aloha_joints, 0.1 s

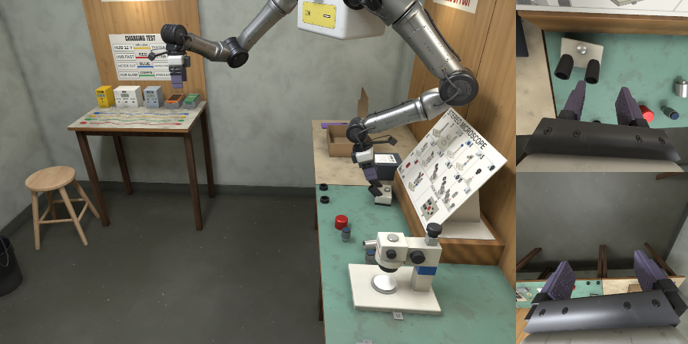R joints 35 25 -26 95 -141 114 51, 541 -254 1204, 1 0 -100, -39 -92 -1, 94. L joints -39 32 -33 112 2 -84 5, -2 263 919, -28 23 -93, 64 77 0, 49. Torso joints 667. Base. Camera 836 1172 1587, -34 -80 -49, -91 41 -3
[-0.688, 0.562, -0.585, 1.957, 0.027, -1.473, 0.087, 0.53, 0.618, 0.445, -0.458, 1.655, -2.461, 1.997, 0.896, 1.00, 0.667, 0.000, 0.000, 0.000]

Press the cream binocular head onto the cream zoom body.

[-0.680, 0.519, -0.619, 1.881, -0.018, -1.426, 0.098, 0.53, 0.618, 0.444, -0.458, 1.655, -2.461, 1.996, 0.896, 1.00, 0.667, 0.000, 0.000, 0.000]
